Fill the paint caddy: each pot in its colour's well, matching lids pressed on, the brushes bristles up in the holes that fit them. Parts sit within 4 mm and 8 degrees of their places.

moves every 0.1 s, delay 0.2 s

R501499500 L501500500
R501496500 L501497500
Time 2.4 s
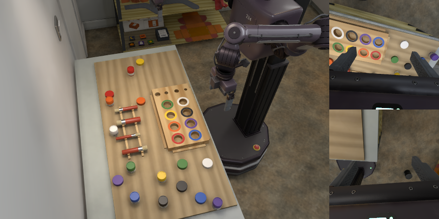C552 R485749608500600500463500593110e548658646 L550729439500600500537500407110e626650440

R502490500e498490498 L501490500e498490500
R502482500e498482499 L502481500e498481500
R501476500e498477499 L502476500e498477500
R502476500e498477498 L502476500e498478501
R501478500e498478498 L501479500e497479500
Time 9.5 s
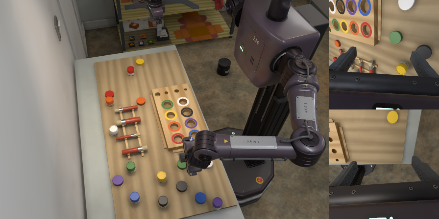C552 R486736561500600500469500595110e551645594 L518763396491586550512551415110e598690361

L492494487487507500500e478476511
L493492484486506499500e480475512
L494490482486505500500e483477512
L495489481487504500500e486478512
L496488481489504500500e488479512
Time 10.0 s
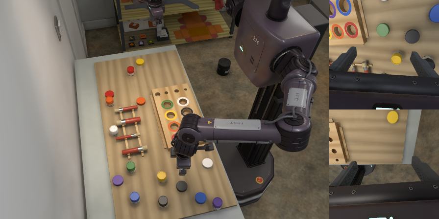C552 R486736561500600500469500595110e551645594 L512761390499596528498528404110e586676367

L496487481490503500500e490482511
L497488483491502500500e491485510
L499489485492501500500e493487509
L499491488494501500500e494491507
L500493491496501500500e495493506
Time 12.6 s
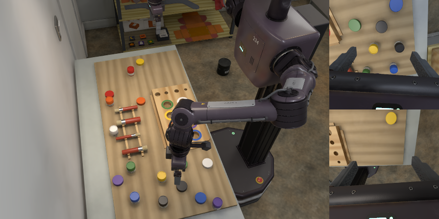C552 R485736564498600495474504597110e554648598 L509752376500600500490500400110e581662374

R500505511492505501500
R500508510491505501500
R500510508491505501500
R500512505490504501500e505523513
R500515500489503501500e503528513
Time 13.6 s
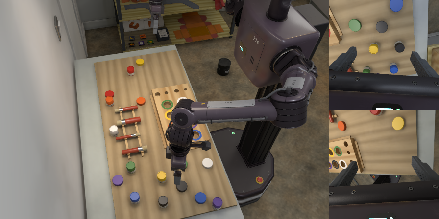C552 R483747570492593463487536593110e562672612 L509752376500600500490500400110e581662374

R495518466490495501500e483532499
R494516462490493501500
R492512458491491502500
R494511456493490501500e471526488
R493508454495489502500e469519484
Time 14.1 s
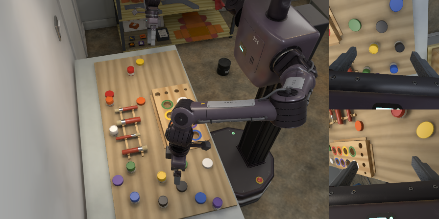C552 R480758556496583444481555582110e554689612 L509752376500600500490500400110e581662374

R492503453496488503500e468511481
R493502455498487504500e466506479
R494499458500487504500e466501477
R496498462503487504500e467495475
R496497467505488505500e470490475
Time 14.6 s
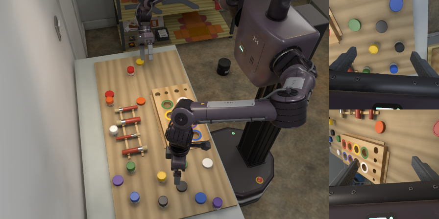C552 R474763529508576435460562568110e538697604 L509752376500600500490500400110e581662374

R496497473507489505500e473487474
R499500482509491503500e476484475
R500501491512493502500e480480474
R499500498514495502500e482477476
R497498504514496503500e485477476
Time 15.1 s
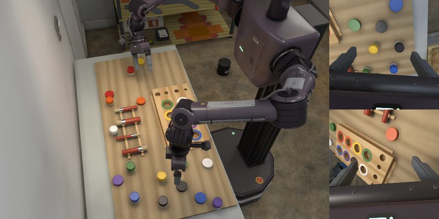C552 R472762512515583446442551563110e524691591 L509752376500600500490500400110e582662374

R494496508514497504500e488476479
R492494511514498504500e490475479
R491492514514499504500e493476481
R490490516513500505500e495477482
R489489517511501505500e497478484
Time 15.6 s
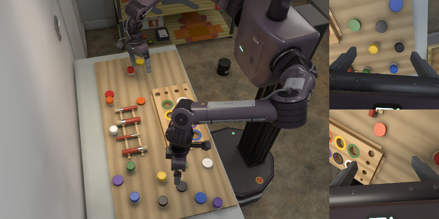C552 R469761515513595471435530570110e517678581 L509752376500600500490500400110e582662374

R490488517510501505500e498480485
R491488516509501505500e499483487
R492489514508501504500e499486488
R494490512507501503500e499489489
R495491509505501503500e499491490
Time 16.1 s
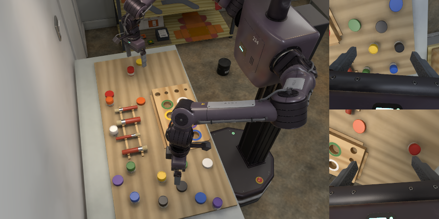C552 R462756524504600492434509574110e517667575 L509752376500600500490500400110e582662374

R497494507503501502500
R499496504502500501500
L501499501
hold
hold
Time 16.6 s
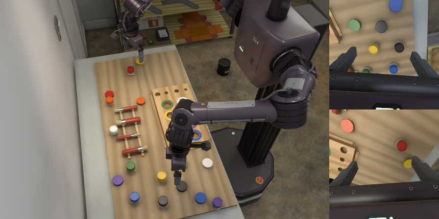C552 R459752528500600500435500576110e517662572 L509752375500600500490500400110e582662374

hold
hold
R503499501
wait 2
R501500501 L501500500
R499507504 L498505497
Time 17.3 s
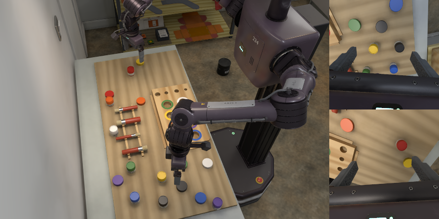C552 R460752528500600500435500576110e518662572 L509752376500600500490500400110e582662374

R496516509499499501500 L495512493
R493526515497497503500 L491519489500499500500
R490533519495496505460e500528519 L487524486500499501460
R488539522494495506460e501539523 L485530484500499501460e478527504
R487542522494495506460e503540521 L484534482499499500460e475533506
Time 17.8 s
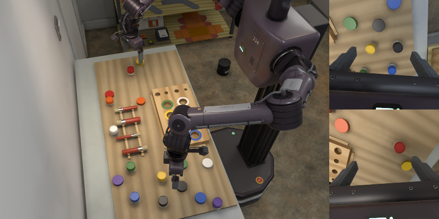C552 R458757531499600499434500575110e517666575 L507756373500600500491500400110e578665374

R490539519495496506500 L485536481e475534509
R493533513496497505500 L486534482500499501460e476531512
R497523506497498503460 L490530486500499501466e479529513
R500515502499499501471 L494524491e484527512
R501507500 L498518496e489519508
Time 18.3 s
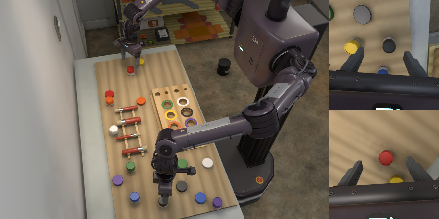C552 R451780542489599488427500569082e519683586 L497775363501600500493500400073e567680378

R502502500 L501513499
hold
L502501500
L501499500
hold
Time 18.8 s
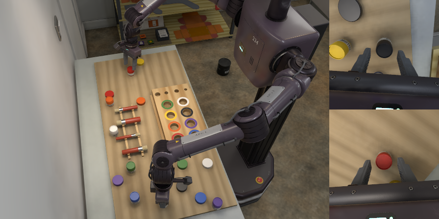C552 R451784542489598487427500568053e519684585 L495785360500600500493500400054e563688380

hold
hold
R501504499 L502504500
R501510498 L502510500
R501513499 L502514500
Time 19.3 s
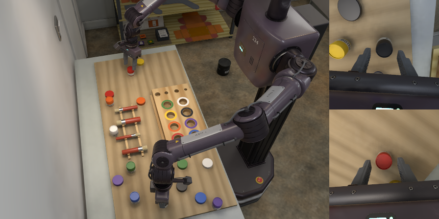C552 R451785542489598487427500568053e519684585 L495785360500600500493500400054e563688380

R501512500 L502513500
R502509500 L502509500
R502504500 L503505501
R502501500 L502502501
L502500501
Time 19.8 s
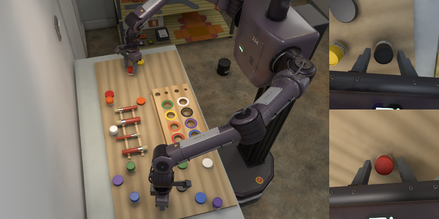C552 R451791542489598487427500568053e518687584 L495792360500600500493500400054e562692381

hold
R501499500500500500460 L502499500500500500460
R501499500500500500460 L502499500500500500460
R501499500500500500460 L502499501500500500460
hold
R502499500500500501460 L502499500500500500462
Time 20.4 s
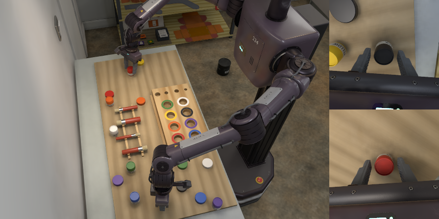C552 R451791542489598487427500568053e518687584 L495792360500600500493500400053e562692381

R502499500500500501462
R502498500500500500500 L503498501
R502493499 L503490502
R503487496 L502481503
R507487489 L504477510
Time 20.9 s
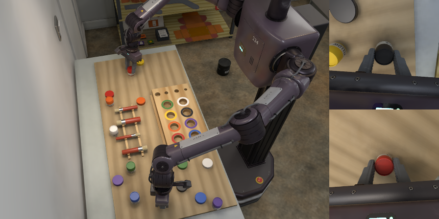C552 R451791542488598487427500568037e518687584 L495792360500600500493500400037e562692381

R512490481 L508478519500501500500
R518491471 L511480532500502500500
R522492463500501500500e493496489 L513482542500502500500e511484493
R524492459 L514485548501503500500
R524493459 L515489550501503500500
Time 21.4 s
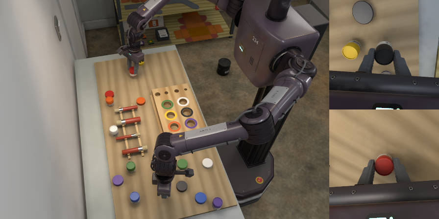C552 R456786534488598487427500568037e518686585 L497781369500600500492500400037e568685376

R521495463 L514492552500503500500
R517496471 L514495552500503499500
R512497481500501499500 L514496552501503499500
R508498488 L514497553501503500500e490497508
R506498492 L515498553500503500500
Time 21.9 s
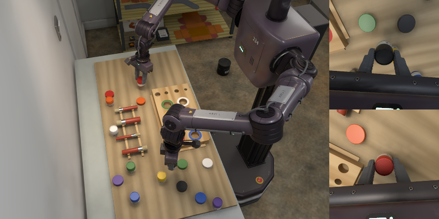C552 R467783513488598487427500569037e515685578 L505776396500600500486500401037e571680374

R505498494 L514499552500503500500
R504499497 L514500552500503500500e482497516
L515501552500503500500e480492520
L514501552501503500500e479497522
L514502551501503500500e478501525
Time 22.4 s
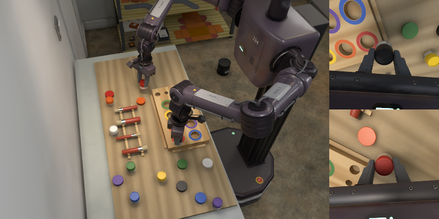C552 R470782509489599487428501569037e513684576 L511775422500600500481500402037e564679380

L514504551500503500500
R501499499500500501500 L514504551500503500500
L514505549501503500500
L513506545501503500500
L511507536500502500500
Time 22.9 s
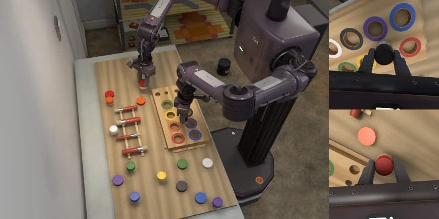C552 R470782509488599487428500569037e513685576 L518777451500600500476500403037e552679394

L508507525500502500500
L505509514
L503510505
L502507500
Le499498503
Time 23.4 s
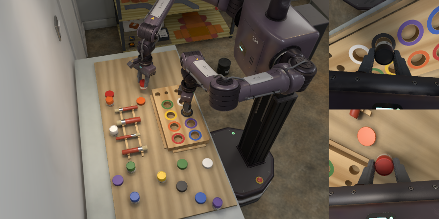C552 R470783509488598487428500569037e513685576 L524781471500600500471500404037e545684406

L501499499500500501500
hold
R501499500
hold
hold
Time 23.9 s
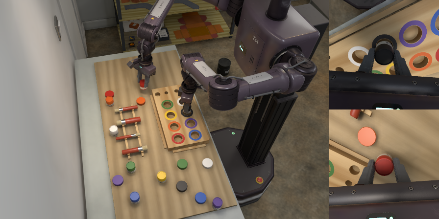C552 R470783509488598487428500569037e513684576 L524783471500600500471500404037e545684407

R501498499 L501499499
R501498499 L501499498
R501498499
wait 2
L501499500
hold
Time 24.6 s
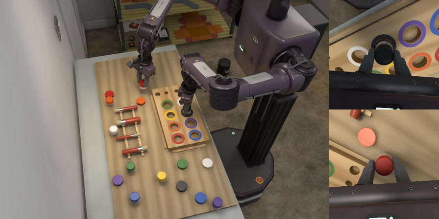C552 R469782509488598487428500569037e513684576 L524783471500600500471500404037e545684407

L502501500
L502503500
L502505500
L502508500
L502512499
L501512499
L501509499
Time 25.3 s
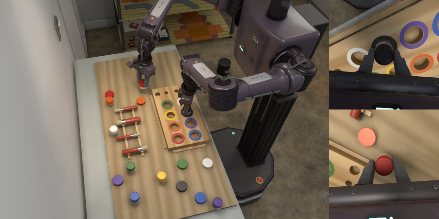C552 R469782509488598487428500569037e513684576 L524785471500600500472500404037e545686407

L501505500500500500511
hold
hold
hold
hold
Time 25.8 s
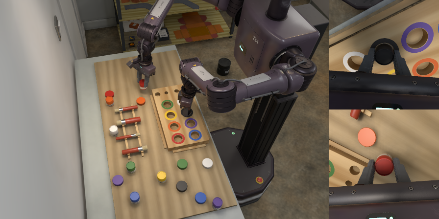C552 R469782509488598487428500569037e513684576 L524790471500600500472500404037e544689408

hold
R503498496 L501494499
R507498489 L501486499
R512497480 L502483496500501500500
R517496471e492499482 L504485489500503500500
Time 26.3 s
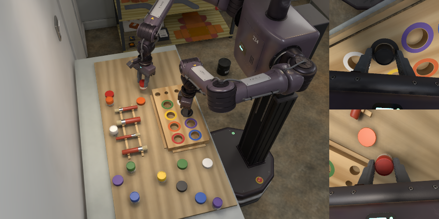C552 R469782509488598487428500569037e513684576 L524790471500600500471500404048e544688408

R522496463e490497475 L506489479500506500500
R525495457500501500500e489498469 L508491468500509500500e514488473
R527495454e489500465 L510493458500512500505e520487466
R528495454e490502463 L512495450500514500500e526488463
R527495454500501500500e492502460 L513495447500515500500e531489461
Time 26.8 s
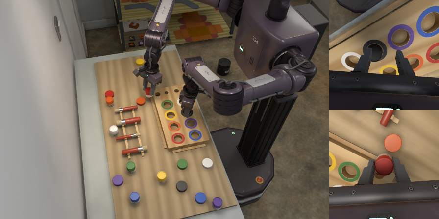C552 R477781494488598487428500569037e509683565 L525783465500600500465500406048e549683399

R527496454e494502457 L513496447500515500500e534491463
R527497454500501500500e496504457 L513497447500516500500
R527497454e499505456 L513497447500516500500
R526497455500501500500e502504455 L512497447500515500500
R526497455e506502452 L512498447499516500500
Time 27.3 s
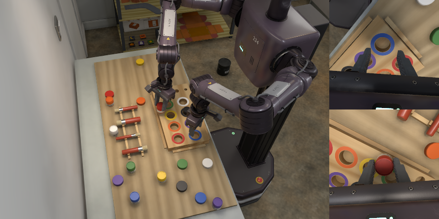C552 R493779466488598488429500571037e505684543 L532780434500600501438500421053e567677378

R526498456499501500500 L512498448499516500500e542507478
R525500459 L513499448500516499500e543513480
R521502465500501500500 L513499447499516499500
R515504474 L512499448499516500500
R510506484 L511499449499516501500
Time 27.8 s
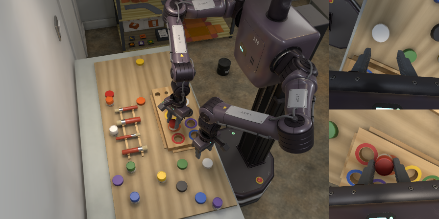C552 R506778443488598488431500572037e509686519 L538780408500600501420500440053e592678364

R505509494 L512500448499516500500
R501508500 L512501449499516500500
R500504502 L511501451500515500500
L511502456500513500500
L509504465499511500500e509509499
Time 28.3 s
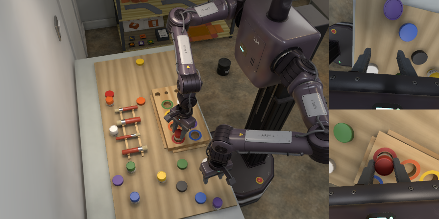C552 R512782432488599488431500573037e512689510 L544780375500600501405500469053e611683360

L506506477499508500500e501507500
L503509489e498504499
L501507497499501500500
L501504501
hold
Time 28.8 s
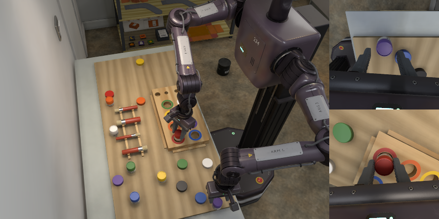C552 R512783432488599488431500573037e512689510 L548783358500600501401500486053e617687360

hold
hold
R501499501
R501499502 L501498502
R501500503 L501498504
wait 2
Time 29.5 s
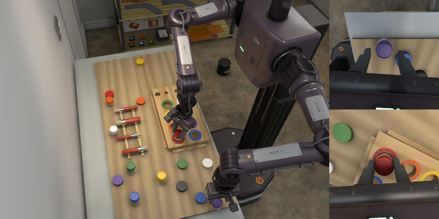C552 R512783432488599488431500573037e512689510 L548785358500600500401500486053e616687360

hold
R500500501
R500501500 L500500501
R500504500 L500504501
R500506501 L500510500
R500510501 L501512500
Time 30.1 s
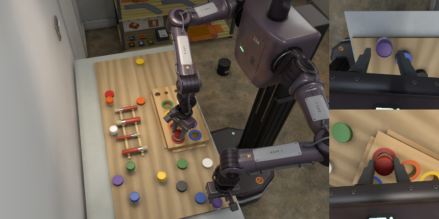C552 R512783432488599488431500573037e512690510 L548785359500600500401500486053e616687360

R501512501 L501511501
R501510502 L501509501
R501506502 L501505501
L501502502
hold
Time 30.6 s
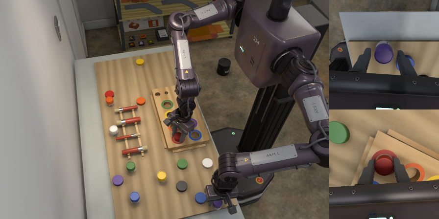C552 R511789432488599488431500572037e512693509 L548791358500600500401500486053e614688360

hold
R500499501500500500511 L500499501500500500460
L500499501500500500460
L501499501500500500460
L501498501500500500460
